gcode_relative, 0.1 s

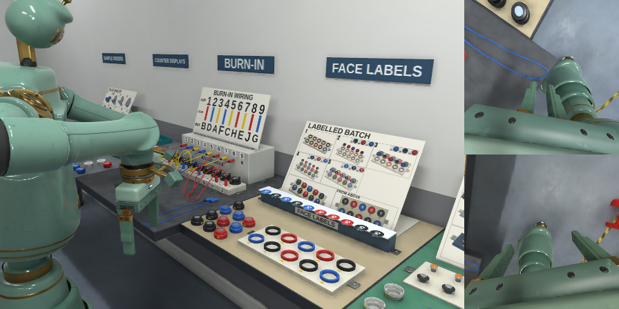R 284 -369 157, -1 0 -100, -54 -84 0, 110. L 346 -13 98, 3 0 -100, -76 -64 -3, 20. Base. Camera 206 -1095 528, 35 90 -28, 93 -36 -1

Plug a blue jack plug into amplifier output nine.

T2 G91 G1 X8.9 Y4.6 Z11.8 A0.2 B-3.2 C6.6 S20.0
